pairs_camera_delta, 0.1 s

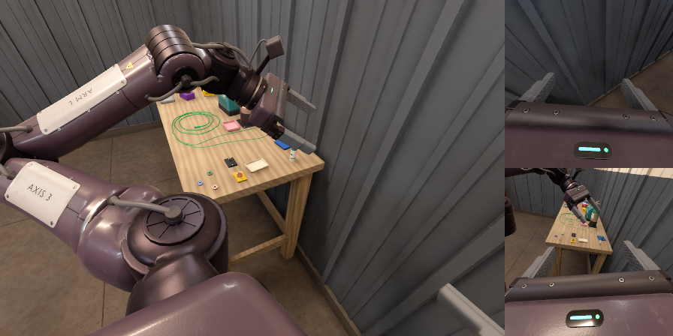R 211 77 171, -32 -47 83, 88 -47 7, 110. L 114 -85 445, 85 42 31, -17 78 -60, 110. Camera 573, 0 -77 -64

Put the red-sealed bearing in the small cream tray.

R: position x=+0 y=+0 z=+0 rotation rx=+0.1 ry=+0.1 rz=+0.0 | L: position x=-12 y=+5 z=+28 rotation rx=-2.1 ry=-6.8 rz=-4.3
